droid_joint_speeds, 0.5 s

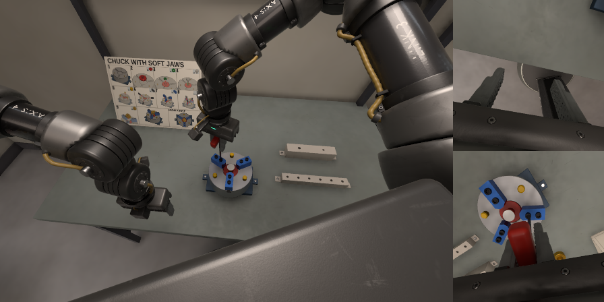R joints 114 10 -126 113 -51 11 -127, 461 -101 1028, -1 2 -100, 69 73 1, 17. L joints 97 11 -114 136 -69 -11 9, 332 121 973, 0 0 -100, -38 -92 0, 69. Torso joints 826. Base. Head -17 56. Camera 118 -21 1510, 54 -17 -82, -30 -96 0

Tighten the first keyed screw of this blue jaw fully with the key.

[-0.10, 0.03, 0.09, -0.04, -0.11, -0.06, 1.20, 1.00, 0.00, 0.00, 0.00, 0.00, 0.00, 0.00, 0.01, 0.37, -0.001, 0.000, 0.000, 0.000, 0.00, 0.00]
